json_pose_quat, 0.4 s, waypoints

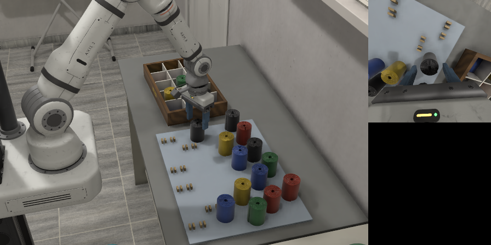R 516 139 865, 0 0 -100, -46 89 0, 67. Base. Camera 178 -1071 1804, 19 78 -60, 97 -24 -1
{"arm": {"position": [0.516, 0.139, 0.865], "rotation": [0.001, -0.235, 0.972, -0.001], "gripper": 0.067}, "base": [0.000, 0.000, 0.000]}

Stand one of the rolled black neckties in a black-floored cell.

{"arm": {"position": [0.515, 0.139, 0.853], "gripper": 0.047}}
